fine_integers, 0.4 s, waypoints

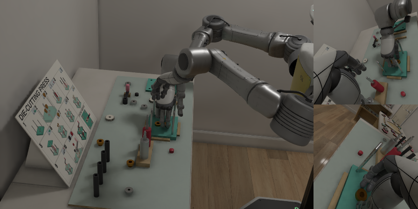R 606 12 43, -2 -1 -100, 17 99 -1, 29, tips 15 28 135, 26 73 136, 7 73 135, -11 44 70. L 590 224 255, 0 0 -100, -64 76 0, 104, tips 9 10 133, 25 -112 135, 6 -113 135, -11 -113 131. Base. Camera 561 1412 958, 6 -86 -51, -99 -10 5
60647,1166,4329,-2664,-31071,182,2885,1483,2815,13457,2551,7339,13579,702,7301,13514,-1091,4358,6976,59036,22384,25496,10760,-29478,15,10370,876,998,13307,2487,-11242,13486,649,-11268,13529,-1137,-11324,13130,0,0,0

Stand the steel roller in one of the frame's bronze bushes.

60667,1131,6403,-2663,-31072,177,2938,1431,2806,13455,2546,7331,13581,699,7331,13512,-1093,4369,7143,59032,22366,25505,10762,-29486,9,10370,877,993,13309,2492,-11245,13485,649,-11259,13531,-1139,-11323,13130,-25,-22,-4
